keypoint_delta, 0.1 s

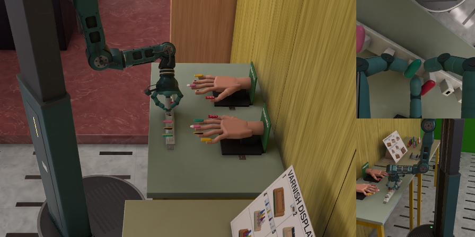R -13 1120 1445, 2 100 -2, -7 2 100, 28, tips 0 -22 136, 19 11 137, -20 11 137. Base. Camera 1151, 2 63 78, 100 -3 0

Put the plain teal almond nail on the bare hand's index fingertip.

R500500500500500513501499487t500509500i493495500m507495500 B500500500
